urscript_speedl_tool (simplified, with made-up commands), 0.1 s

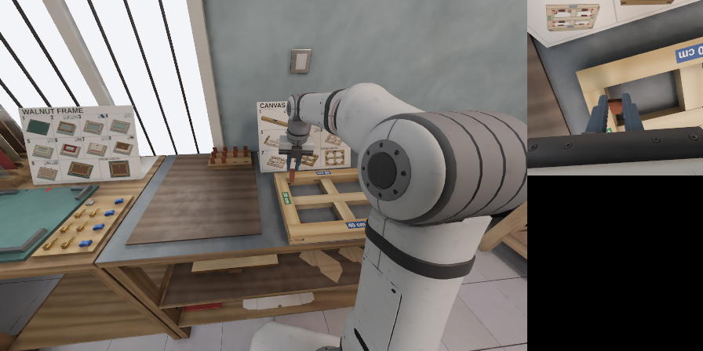R 107 361 537, 0 99 14, 100 1 -8, 19. Base. Camera 461, 0 60 80, 100 0 0

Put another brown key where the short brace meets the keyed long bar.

speedl(in_tool([-0.099, 0.215, 0.005, -0.01, -0.69, 0.18]), a=5)
rq_move(215)
set_base([0.000, 0.000, 0.00])
